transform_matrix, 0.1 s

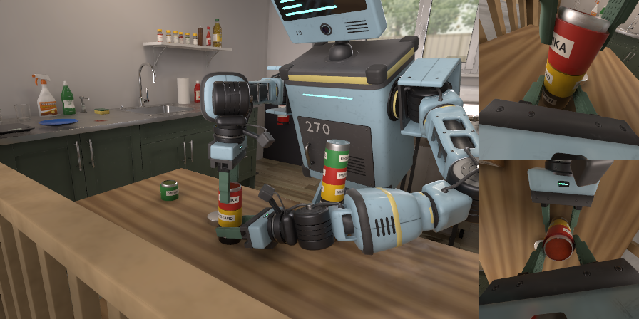R 577 36 968, -1 -2 -100, 85 52 -2, 52. L 576 37 882, 23 -93 -29, -97 -25 1, 53. Base. Camera 1002 526 1236, -65 -70 -28, -74 68 2
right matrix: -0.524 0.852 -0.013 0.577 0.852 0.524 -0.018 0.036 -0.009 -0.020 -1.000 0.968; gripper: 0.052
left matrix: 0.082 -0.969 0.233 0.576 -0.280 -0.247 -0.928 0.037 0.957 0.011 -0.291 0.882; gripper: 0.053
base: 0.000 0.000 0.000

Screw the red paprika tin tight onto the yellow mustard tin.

right matrix: -0.062 0.998 -0.003 0.578 0.998 0.062 -0.016 0.037 -0.015 -0.004 -1.000 0.967; gripper: 0.041
left matrix: 0.086 -0.970 0.228 0.575 -0.291 -0.243 -0.925 0.037 0.953 0.013 -0.304 0.876; gripper: 0.041
